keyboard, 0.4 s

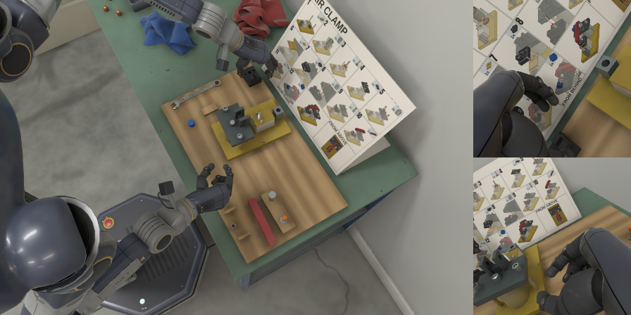R -63 910 334, 9 47 88, 100 0 -10, 10, tips 15 29 124, 15 64 125, 6 43 74, -10 40 66, -21 39 59. L 35 939 633, 0 100 0, -100 0 -3, 56, tips 15 -11 124, 24 -82 125, 7 -82 125, -10 -40 66, -22 -39 60. Base. Camera 1049, -2 93 37, 100 2 0

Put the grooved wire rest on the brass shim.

L> a7 f17 w37 q21
